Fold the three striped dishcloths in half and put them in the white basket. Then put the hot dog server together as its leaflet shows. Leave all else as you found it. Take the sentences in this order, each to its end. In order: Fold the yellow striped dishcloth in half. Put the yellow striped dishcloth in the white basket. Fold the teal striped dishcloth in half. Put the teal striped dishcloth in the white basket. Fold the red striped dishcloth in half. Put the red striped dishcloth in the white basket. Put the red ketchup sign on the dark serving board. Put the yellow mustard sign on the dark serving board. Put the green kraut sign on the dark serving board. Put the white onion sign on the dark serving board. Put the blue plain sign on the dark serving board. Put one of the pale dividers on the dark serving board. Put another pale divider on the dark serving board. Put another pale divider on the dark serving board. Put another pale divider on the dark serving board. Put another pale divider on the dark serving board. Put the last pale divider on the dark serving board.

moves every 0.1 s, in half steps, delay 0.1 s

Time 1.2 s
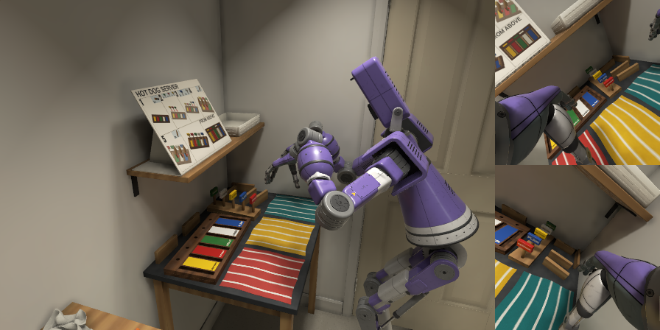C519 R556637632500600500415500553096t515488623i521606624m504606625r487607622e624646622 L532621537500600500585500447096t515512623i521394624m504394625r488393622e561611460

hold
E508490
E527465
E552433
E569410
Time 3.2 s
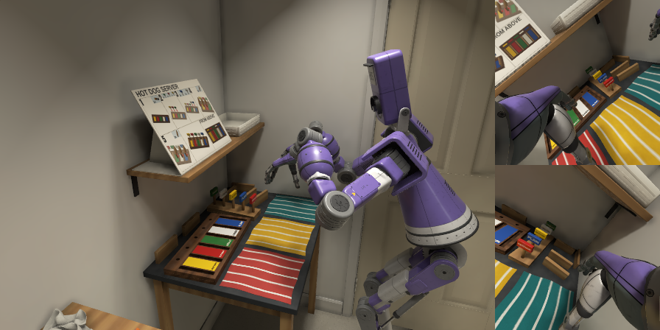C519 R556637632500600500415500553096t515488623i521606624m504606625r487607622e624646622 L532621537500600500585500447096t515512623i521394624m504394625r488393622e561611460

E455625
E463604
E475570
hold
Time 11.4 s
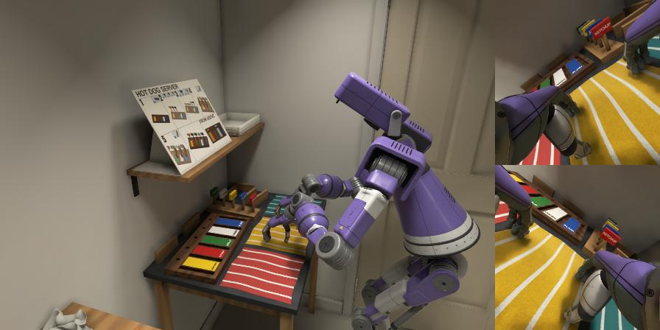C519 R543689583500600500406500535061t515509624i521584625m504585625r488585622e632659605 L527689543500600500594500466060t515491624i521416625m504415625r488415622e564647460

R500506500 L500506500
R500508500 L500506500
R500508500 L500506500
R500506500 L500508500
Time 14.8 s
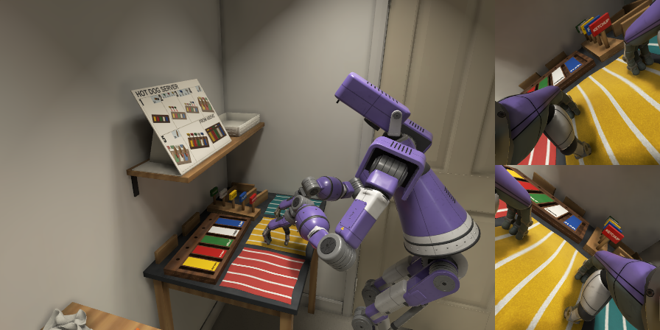C519 R542692583500600501406499535056t515511624i521581625m504582625r488579622e633660604 L527692543499600500594501466056t514491625i521420626m504419625r488421622e565648460

Ri500495500m500495500r500495500 Li500505500m500505500r500505500
Ri500495500m500495500r500495500 Li500505500m500505500r500505500
Rt500505500m500495500r500495500 Lt501496500i500506500m500505500r500505500
Rt500505500m500495500r500495500 Li500506500m500505500r500505500
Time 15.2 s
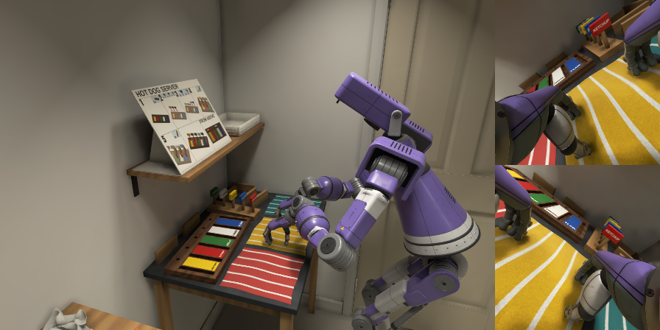C519 R542692583499600501406499535051t515512624i521579626m504576625r488572622e633660604 L527692543499600500594501466052t514491625i521424626m504424626r488429622e565648460

Rt500506500i500499500m500495500r500495500 Li500507500m500505500r500505500
Rm500495500r500495500 L502508499t501495500m500506500r500505500
Rm500495500r500495500 Lt500494500i500502499m500506500r500505500
Rt500506500i500499500m500495500r500495500 Lt500494500i500502499m500506500r500505500
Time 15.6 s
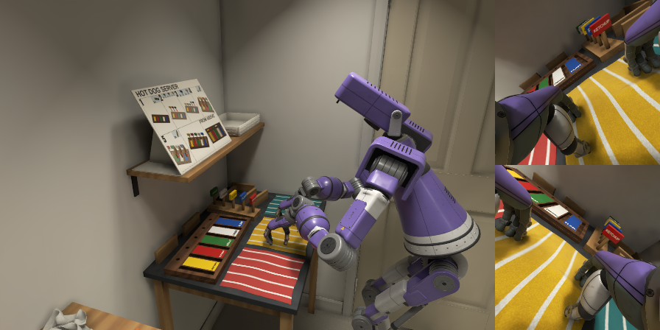C519 R542692583500600501406499535048t515513624i521580626m504571625r488566622e633660604 L527692543499600501594501466046t515489625i521425626m504430626r488434622e565648460

R501506502t500506500m500495500r500495500 Lm500506499r500505500
Rt500507500m500495500r500495500 Lt500493500m500501500r500505500
Rt500507500m500499500r500495500 Lt500497500m500501500r500502500
Rt500507500r500495500 Lt501483497i500509498m500504498r500497500
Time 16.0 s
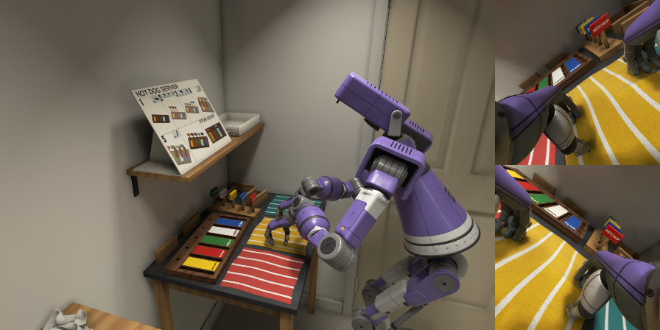C519 R542692583500600501406499534043t515517625i521579626m504570626r488559622e633660604 L528692543499600500594501466042t514487625i521427625m504433625r488441622e565648460

R503508501t500507500r500494500 L500506500t503467492i500517496m501509497
Rt500508500r500494500 Lt505455485i499523493m501513495
Rt500509499i500496500m500497499r500508500 Lt504466487i499518494m500512497r500502500
Rt502525494i500487498m500492498r500513499 L498504501i500513496m500510498r500506500
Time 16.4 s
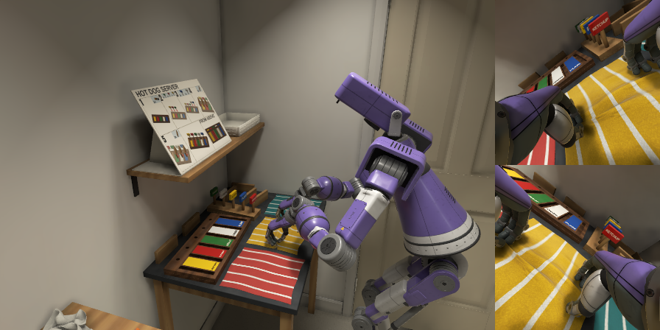C519 R543692583500600500406500534041t515519625i521578626m504570626r487556622e633660604 L528692543500600500594500466000t517456618i520443622m504445621r488437622e565649460

Rt504539486i500479495m501487496 L500504500t502483492i500515495m500508499r500507500
R498506501t504541483i500477494m501487496r500503500 L499506498t502481491i499517494m500508498r500507500
Rt503524488i499483495m500489497r500497500 Lt502480490i499518493m500509497r500506500
R500504500t501516492i499486496m500490497r500495500 L501508497t503478489i499520492m501509497r500505500
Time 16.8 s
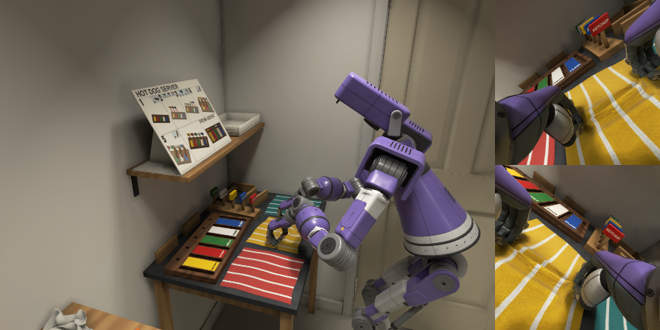C519 R542692583500600501406500535000t518548617i521563623m504560624r487565622e633660604 L527692544499600501594501466000t517456619i521443623m503449623r488446622e565649460

Rt502517492i499485496m500489497r500495500 Lt502477489i499521492m501509497r500504500
R501506502t502518491i500484495m501488496r500496500 Lt502476488m501510496r500504500
R501508502t502519490i500483494m501487496r500496500 L501508497t503475487i495520491m501510495r500504500
Rt502520489i500482493r500497500 Lt504477487i500523490m502510495
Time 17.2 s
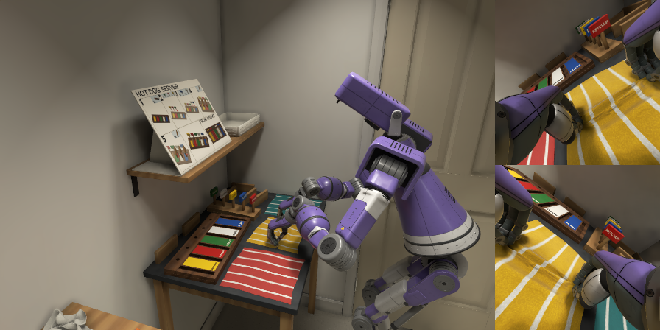C519 R542692583499600501406499534000t518548618i520563624m504559625r487559622e633660604 L528692544499600501594501466000t516451618i519444625m503453623r488452622e565649460

Rt502521489m500486495r500497500 Li500525489m502509496
Ri500481493 L503508497
R502508499t502522488m501486494 Lt501479488
R503508501i499480492r500499500 Lm498508496
Rm501485494r500499500
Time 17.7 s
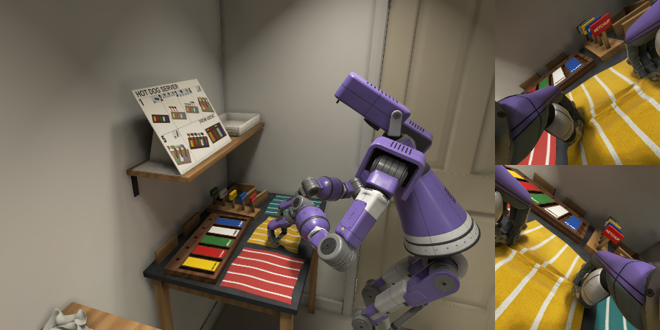C519 R542692583499600501406499534000t518549619i521563625m504558625r488556622e633660604 L527692543499600501594502466000t519451618i522445625m507456623r488453622e565648460

Lt501479488
Rt503523487r500499500 L503508501t502478487i497525488m500507495
R503508501t503523487i501479492 Lm500507495
Rr500499500
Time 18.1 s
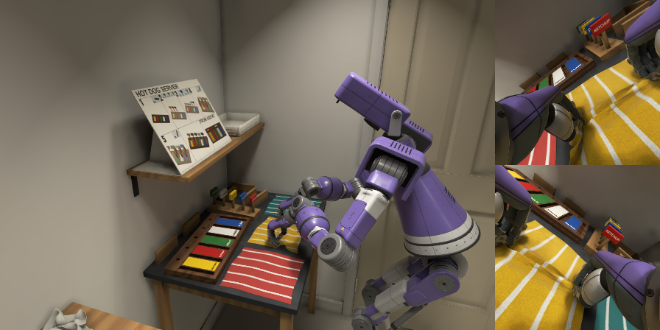C519 R542692583499600501406499534000t517549619i519563625m503558626r488555622e633660604 L527692544499600501594501466000t517450619i521445626m505458622r488453622e565648460

Rm502484493 L501508497i498526487m501506496
Rt502524486r500499500 L501506497m500503499
Ri498479491
L502508499
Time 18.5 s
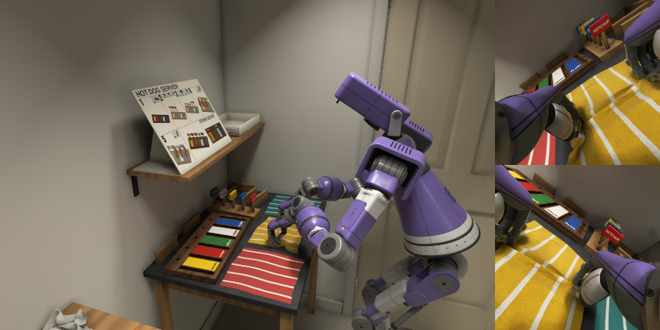C519 R542692583499600501406499534000t518548620i522563625m503558626r488554622e633660604 L527692544499600501594501466000t516449618i521445626m505463620r488453622e565648460

Ri498478491
R503508501
Rr500499500
hold
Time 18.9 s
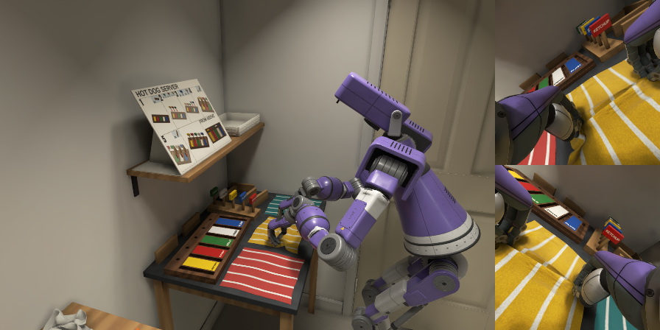C519 R542692583499600501406499534000t517548620i518562625m503558626r488553622e633660604 L527692544499600501594501466000t516449618i521445626m505463620r488453622e565648460

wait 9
R503502503 L501502497
R503496503 L501496497
R501488502 L502486499499500498500
R500480500t503525485m502485492 L500478500
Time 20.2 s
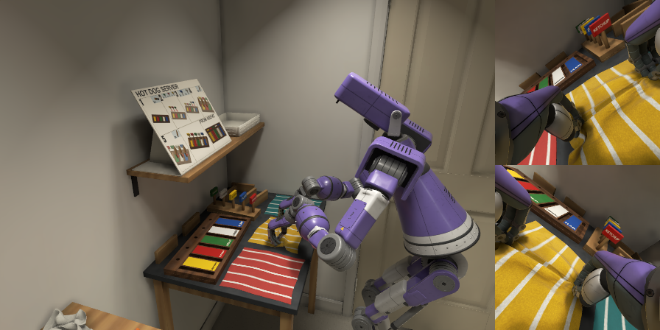C519 R543691583500600501406500534000t517548620i518562625m503556626r488553622e633660604 L528691543500600500594500466000t516449618i521445626m505463620r488453622e565648460

R500474500 L500474500
R498472501 L500472500499500498500
R498474501 L501474502
R500484500 L500484500
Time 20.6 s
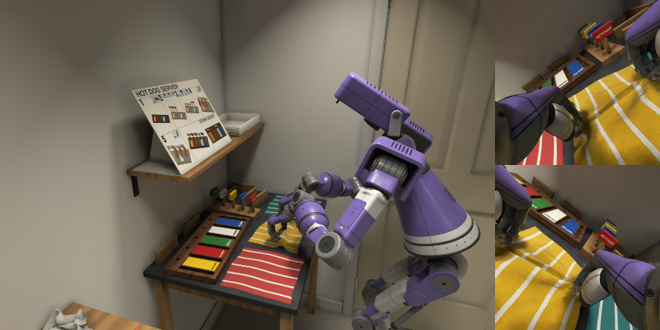C519 R542685583500600501406500535000t518548620i518562625m504556626r488553622e631659605 L528685543501600500594500466000t516449618i521445626m505463620r488453622e563647460

hold
L500500500m500497500r500496500
Lt503480488i498525488
R500500500 L498500501t502485491i498522490m500495501r500496500
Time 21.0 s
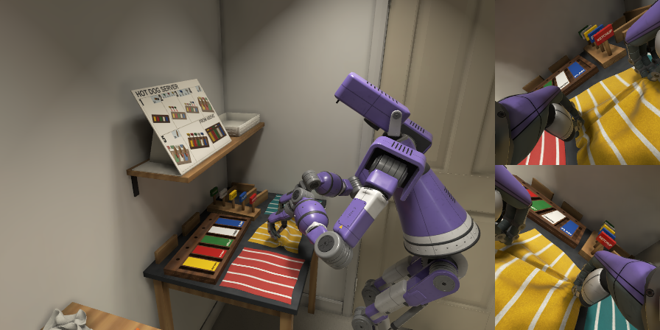C519 R542684583500600501406500535000t518548620i518562625m504556626r488553622e631658605 L528684543501600500594500466000t516449618i521445626m505462619r488451622e563647460

L493502505t500502499i500507497m499487504r499488501
L491502510499500498500t498528505i501486501m498469508r499476501
L490502513499500496500t498540505i501472502m498459508r500474500
L491502510t497539504i500476501m499470503r501483499
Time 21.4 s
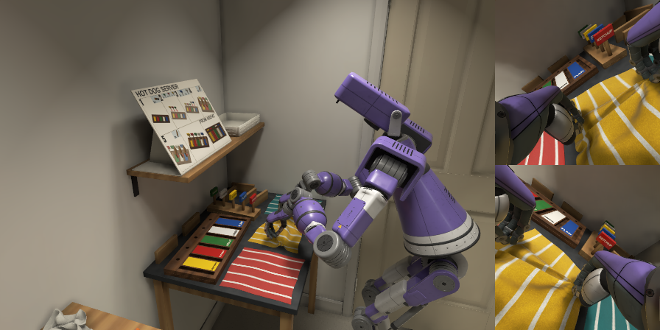C519 R542684583500600501406500535000t518548620i518562625m504556626r488553622e631658605 L526684545502600500594498466008t515463621i522438627m504441625r487432623e562647462

L493502505t499521501i499482499m500484500r501489499
Lt500508500i499493498m501492499r500493499
hold
hold
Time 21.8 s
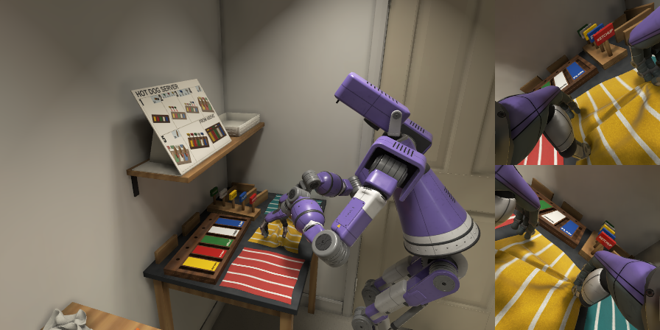C519 R542684583500600501406500534000t518548620i518562625m504556626r488553622e631658605 L525684546502600499594498466061t514492624i522415626m504416625r487416622e562647464

Lr500499500
Lt500499501
Lt501499501i499501499
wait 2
L500504500
L500510500
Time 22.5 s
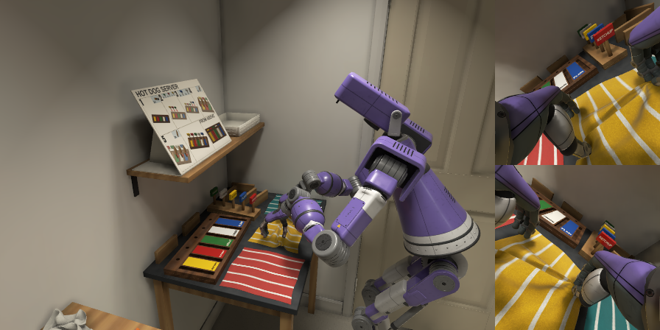C519 R542684583500600501406500534000t518548620i518562625m504556626r488553622e631658605 L525685546502600499594498466060t515491624i521416625m504415625r487415622e562647464

L501514502
L501516502
L501518502
L501518502499500498500
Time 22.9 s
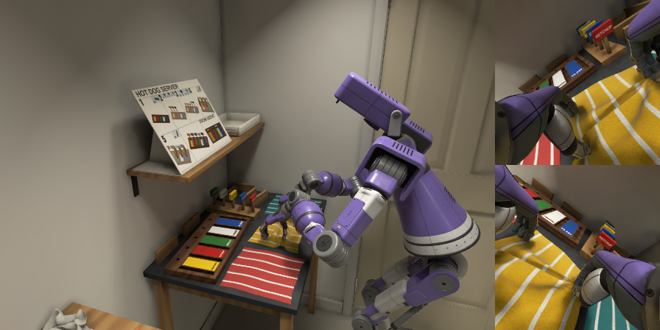C519 R542684583500600501406500535000t518548620i518562625m504556626r488553622e631658605 L525688546502600499594498466060t515491624i521416625m504415625r487415622e563648464

L498516501
L498514501
L500510500
L500508500
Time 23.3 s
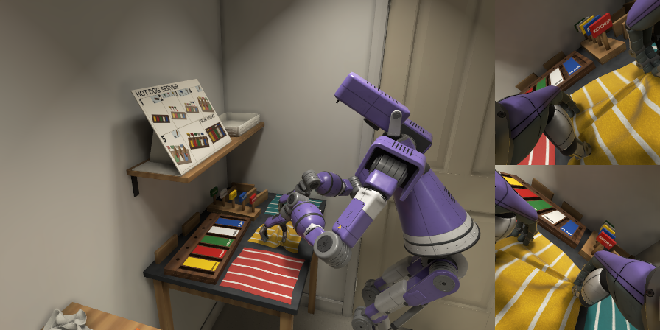C519 R542684583500600501406500535000t518548620i518562625m504556626r488553622e631658605 L525691546503600499594497466060t515491624i521416625m504415625r487415622e563649464

L500504500
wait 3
L500504500
L500508500
L502508499
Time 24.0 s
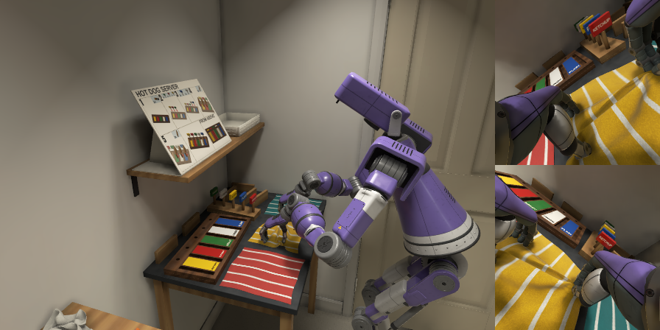C519 R543684583500600501406500534000t518548620i518562625m504556626r488553622e631658605 L525692546503600499594497466060t515491624i521416625m504416625r487415622e564649464

L502508499
hold
L502508499i501499501m500499501
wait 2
Lm500499501
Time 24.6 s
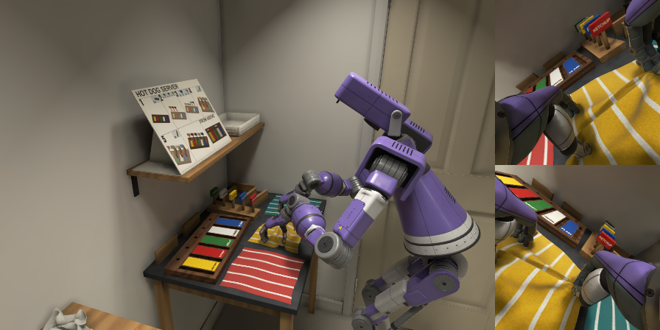C519 R543684583500600501406500534000t518548620i518562625m504556626r488553622e631658605 L525692546502600499594498466060t515491624i521416626m504416625r487415622e564650464

hold
hold
Lm500499501
hold
Li501498500
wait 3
L502510499499500498500m499498501
L502508499500500500500
Li501498499
L500508500
hold
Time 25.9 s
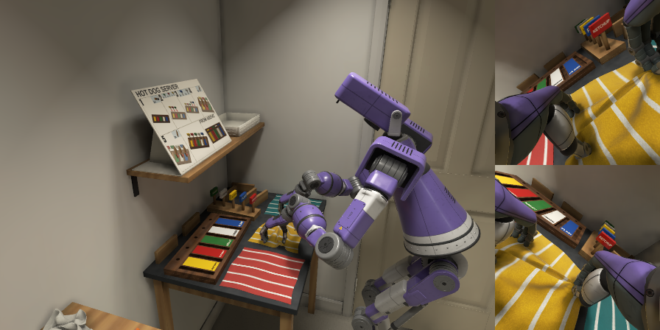C519 R543684583500600501406500535000t518548620i518562625m504556626r488553622e631658605 L525692546500600500594500466061t515491624i522415625m504416625r487415622e564650464

Li499501500
L499510498
Lm500498502
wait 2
L502510499m500497502
Lm500496501
L502510499499500498500
Lm501496501
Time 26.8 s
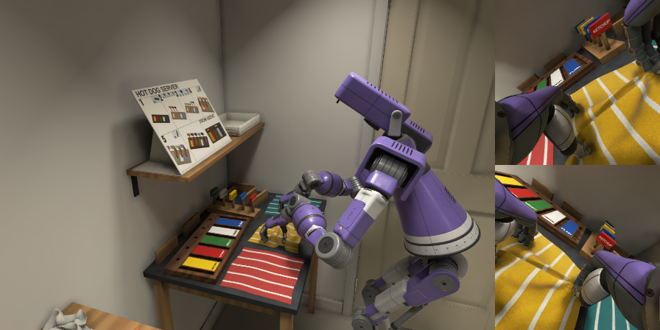C519 R543684583500600501406500534000t518548620i518562625m504556626r488553622e631658605 L525692546500600500594500466060t515491624i521415625m504416625r487415622e564650464

L502508499
hold
Lm500496501
hold
hold
L500508500
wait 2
Lt500496500i500505501m500502501r500504500
Lt500495500i500506501m500505501r500505500
Lm500505500r500505500
